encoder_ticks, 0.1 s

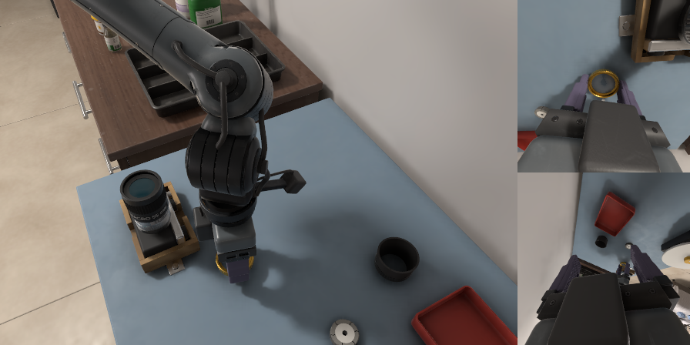R joints 46 39 -51 80 -72 -6 165, 529 -172 217, 7 53 -85, -78 -50 -37, 94. L joints 31 36 -76 94 -63 -46 -65, 303 160 30, -1 0 -100, 26 97 0, 55. Torso joints 590. Base. Camera 212 -117 552, 28 59 -76, 89 -45 -1
2569,2495,1463,2953,1231,1979,3928,94,2397,2456,1182,3118,1331,1527,1312,55,590,0,0,2048

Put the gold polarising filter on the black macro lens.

2570,2495,1463,2953,1230,1979,3929,94,2380,2466,1253,3186,1219,1503,1608,45,589,0,0,2048
